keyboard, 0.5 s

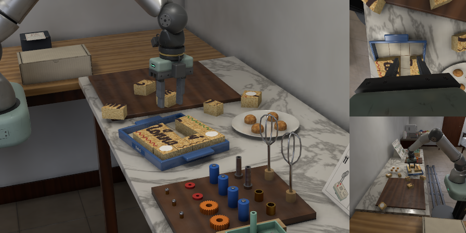R -37 554 1437, -8 100 -4, 82 8 56, 48. Base. Camera 1441, -2 38 92, 100 5 0

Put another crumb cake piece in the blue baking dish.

> a6 r2 w110 i2 q7 l3 z10
